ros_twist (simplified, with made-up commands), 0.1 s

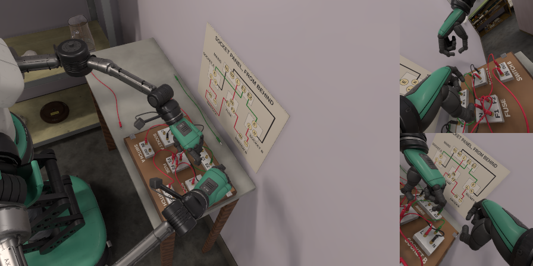R 586 -394 153, 41 18 -90, 84 32 44, 5, tips 18 32 106, 18 61 107, 7 44 74, -10 40 66, -22 39 60. L 571 -267 105, 10 -20 -98, -26 94 -22, 40, tips 15 -8 113, 15 -82 113, 6 -44 75, -10 -40 66, -21 -39 59. Base. Camera 311 -645 900, 35 46 -82, 87 -48 10

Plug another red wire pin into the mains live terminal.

right_twist: {linear: {x: 0.037, y: 0.225, z: 0.001}, angular: {x: -0.07, y: 0.28, z: -0.12}}
right_gripper: {position: 0.005}
right_thumb: {thumb_x: 0.000, thumb_y: 0.000, thumb_z: 0.000}
right_index: {index_x: 0.000, index_y: 0.000, index_z: 0.000}
right_middle: {middle_x: 0.000, middle_y: 0.000, middle_z: 0.000}
right_ring: {ring_x: 0.000, ring_y: 0.000, ring_z: 0.000}
right_little: {little_x: 0.000, little_y: 0.000, little_z: 0.000}
left_twist: {linear: {x: 0.007, y: 0.100, z: 0.100}, angular: {x: 0.05, y: 0.08, z: 0.29}}
left_gripper: {position: 0.037}
left_thumb: {thumb_x: 0.000, thumb_y: 0.000, thumb_z: 0.000}
left_index: {index_x: 0.000, index_y: 0.000, index_z: 0.000}
left_middle: {middle_x: 0.000, middle_y: 0.000, middle_z: 0.000}
left_ring: {ring_x: 0.000, ring_y: 0.000, ring_z: 0.000}
left_little: {little_x: 0.000, little_y: 0.000, little_z: 0.000}
cmd_vel: {linear: {x: 0.000, y: 0.000}, angular: {z: 0.00}}
